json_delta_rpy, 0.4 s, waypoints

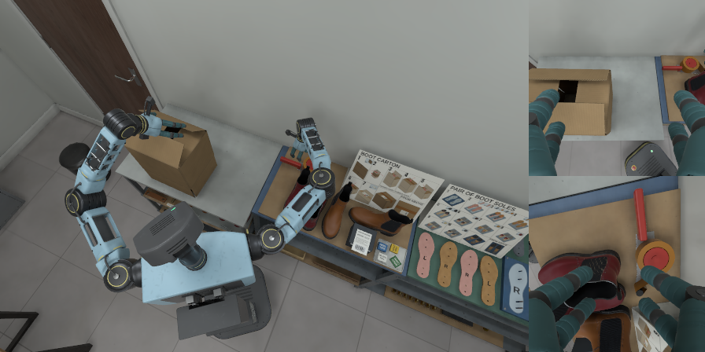R 521 -506 300, 0 0 -100, 67 -74 0, 45, tips 19 -31 131, 19 31 131, -19 31 131, -19 -30 131. L 545 35 667, 50 -39 -77, -61 -79 0, 110, tips 18 63 131, 19 -63 131, -19 -63 131, -19 63 131. Base. Camera -140 -171 1482, 44 -10 -89, -23 -97 0

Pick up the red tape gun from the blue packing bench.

{"right": {"position": {"x": -0.3, "y": 0.5, "z": 0.3}, "rotation": {"roll": 0.0, "pitch": -0.1, "yaw": 0.1}, "thumb": {"thumb_x": 0.0, "thumb_y": -0.2, "thumb_z": 0.0}, "index": {"index_x": 0.0, "index_y": 0.7, "index_z": -0.1}, "middle": {"middle_x": 0.0, "middle_y": -0.3, "middle_z": 0.0}, "ring": {"ring_x": 0.0, "ring_y": -0.2, "ring_z": 0.1}}, "left": {"position": {"x": 0.4, "y": 0.3, "z": 0.1}, "index": {"index_x": 0.0, "index_y": 0.1, "index_z": 0.1}, "middle": {"middle_x": 0.0, "middle_y": -0.1, "middle_z": -0.1}, "ring": {"ring_x": 0.0, "ring_y": -0.1, "ring_z": 0.1}}, "base": {"forward": -4.2, "left": -68.9, "turn_left": 6.1}}
